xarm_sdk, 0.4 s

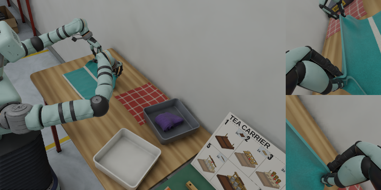R 692 -108 911, 9 2 -100, 97 23 9, 0, tips 14 29 106, 20 41 105, 3 41 106. L 689 106 913, 4 -8 -100, -50 86 -9, 2, tips 11 -31 105, 18 -44 106, 3 -47 105. Base. Camera 50 -988 1784, 51 52 -68, 77 -63 10
right.set_servo_cartesian([692.4, -108.2, 911.3, 174.8, -0.1, 103.5])
right.set_gripper_position(0)
right.move_thumb(13.7, 28.9, 105.9)
right.move_index(19.8, 41.3, 105.3)
right.move_middle(3.1, 41.3, 106.3)
left.set_servo_cartesian([689.3, 106.0, 912.5, -174.9, -0.2, -150.1])
left.set_gripper_position(21)
left.move_thumb(11.4, -30.8, 104.6)
left.move_index(18.1, -44.1, 105.9)
left.move_middle(3.1, -46.7, 105.4)
base.move(0.0, 0.0, 0.0)

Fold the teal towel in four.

right.set_servo_cartesian([624.6, -113.5, 931.2, 176.1, 0.2, 104.4])
right.move_thumb(13.8, 47.2, 99.7)
right.move_index(16.3, 32.2, 101.9)
right.move_middle(4.0, 35.0, 103.0)
left.set_servo_cartesian([615.0, 102.1, 932.3, -175.5, -0.4, -150.8])
left.set_gripper_position(0)
left.move_thumb(13.8, -45.3, 99.4)
left.move_index(16.9, -34.3, 102.0)
left.move_middle(3.4, -42.3, 103.3)
base.move(0.3, 0.0, 0.0)
